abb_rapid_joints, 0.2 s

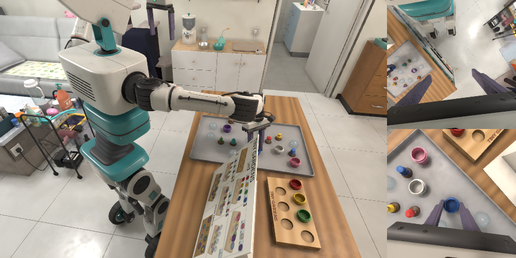R joints 88 66 -112 84 -99 76 136, 433 -511 32, -10 -22 -97, -91 43 0, 47. L joints 143 15 -114 73 140 -101 51, 432 89 468, 0 0 -100, 0 100 0, 128. Torso joints 391. Base. Camera -345 -760 781, 60 50 -63, 64 -77 0
T_ROB_R: MoveAbsJ [88.3,66.2,-112.4,83.9,-98.7,76.0,136.0], vmax, fine, tool0;
T_ROB_R: g_MoveTo 46.5;
T_ROB_L: MoveAbsJ [143.5,15.5,-113.9,72.5,140.0,-101.0,50.8], vmax, fine, tool0;
T_ROB_L: g_MoveTo 128.0;
Set_torso [390.7];
Set_base [0.0,0.0,0.0];

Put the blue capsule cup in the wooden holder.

T_ROB_R: MoveAbsJ [89.9,67.1,-111.6,85.0,-98.6,78.2,135.7], vmax, fine, tool0;
T_ROB_R: g_MoveTo 35.5;
T_ROB_L: MoveAbsJ [143.5,15.6,-113.9,72.6,140.0,-100.9,50.8], vmax, fine, tool0;
